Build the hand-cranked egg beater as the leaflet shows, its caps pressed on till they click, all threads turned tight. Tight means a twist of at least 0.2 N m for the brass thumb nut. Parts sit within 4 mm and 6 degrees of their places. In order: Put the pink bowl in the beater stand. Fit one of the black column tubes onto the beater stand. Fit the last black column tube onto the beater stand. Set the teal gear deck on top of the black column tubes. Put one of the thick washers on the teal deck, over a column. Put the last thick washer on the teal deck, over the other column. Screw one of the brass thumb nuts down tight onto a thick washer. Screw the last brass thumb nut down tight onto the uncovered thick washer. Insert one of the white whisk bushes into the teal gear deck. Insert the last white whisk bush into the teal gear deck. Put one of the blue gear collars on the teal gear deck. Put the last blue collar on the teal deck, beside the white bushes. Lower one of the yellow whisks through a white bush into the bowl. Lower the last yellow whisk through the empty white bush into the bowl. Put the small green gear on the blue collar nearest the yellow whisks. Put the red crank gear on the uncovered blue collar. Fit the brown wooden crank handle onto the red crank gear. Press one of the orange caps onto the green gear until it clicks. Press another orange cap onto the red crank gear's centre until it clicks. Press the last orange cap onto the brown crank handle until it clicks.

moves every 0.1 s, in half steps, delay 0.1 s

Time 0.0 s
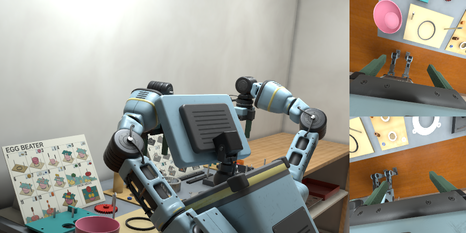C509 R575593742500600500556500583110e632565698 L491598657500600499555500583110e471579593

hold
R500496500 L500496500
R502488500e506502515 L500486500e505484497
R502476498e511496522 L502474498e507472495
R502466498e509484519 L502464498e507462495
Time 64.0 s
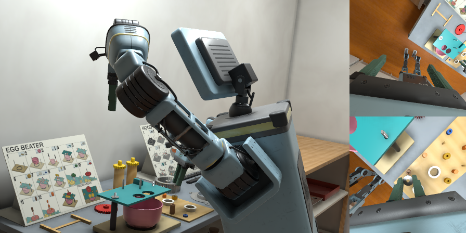C509 R511642735477597489459501591025e594582767 L464552609500600500526500597110e483531543

R428458450500480500500
R430464452500482502500
R440474455500484502500
R458494468500488500500
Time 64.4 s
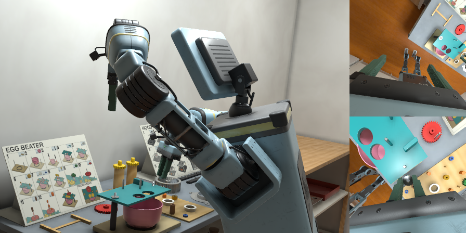C509 R495633724478597486445500584025e574576768 L464552609500600500526500597110e483531543

R478510483498494500500
R491512495
R498508500
hold
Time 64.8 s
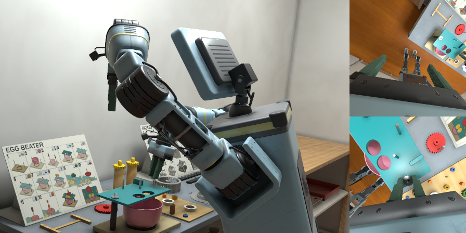C509 R491634721479597485443501582025e569576768 L464552609500600500526500597110e483531543

hold
hold
hold
R502500502500500502500
R502504502
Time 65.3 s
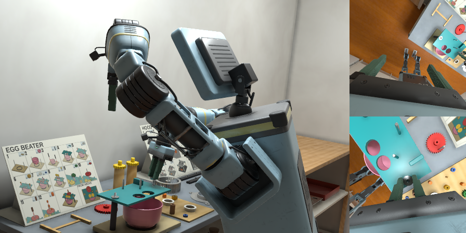C509 R491635721479597485443501582025e570576768 L464552609500600500526500597110e483531543

R502508502
R500510500
R500510500
R500512500
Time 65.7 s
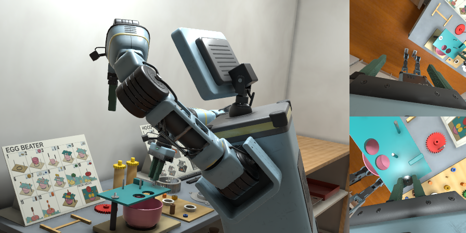C509 R492636722478596485443500582025e570576768 L464552609500600500526500597110e483531543

R500512500
R500512500
R500510500
R500510500
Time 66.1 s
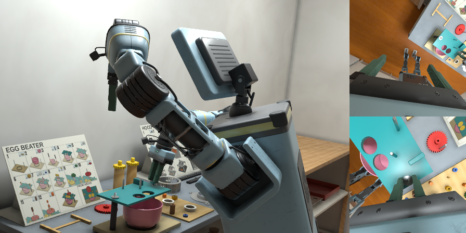C509 R492639722478596485443500582025e570577768 L464552609500600500526500597110e483531543

R500510500
R500510500e498494500
R500512500
R500508500
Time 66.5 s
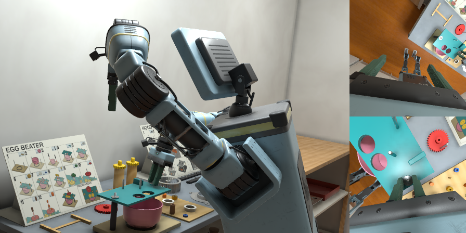C509 R492641722478596485443500582025e570577768 L464552609500600500526500597110e483531543

R500500500 L500500500
hold
hold
hold
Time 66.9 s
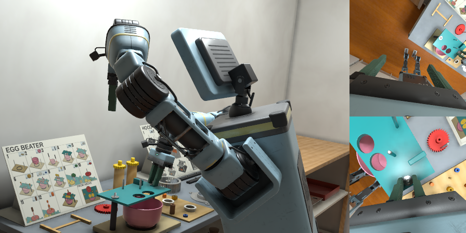C509 R492641722478596485443500582025e570577768 L464552609500600500526500597110e483531543

hold
hold
R500500500500500500510
hold
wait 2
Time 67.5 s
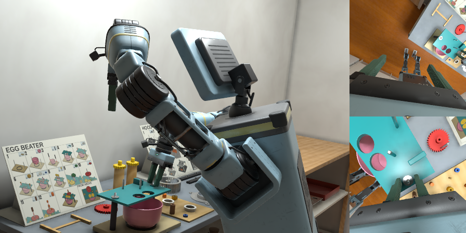C509 R492642722478596485443500582035e570577768 L464552609500600500526500597110e483531543

hold
R499484504502498500500
R500462512502494498500
R499460538505482495500
R498478570507466491500
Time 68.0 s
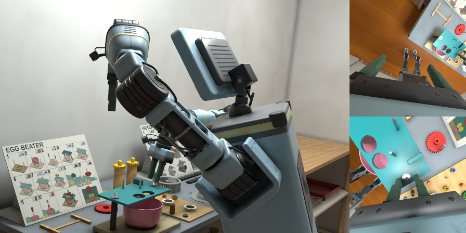C509 R492635728482597485435500576035e571576768 L464552609500600500526500597110e483531543

R499504591510454489500
R500528601512450490500
R498544601513452492500
R497554596513454492500e484502498
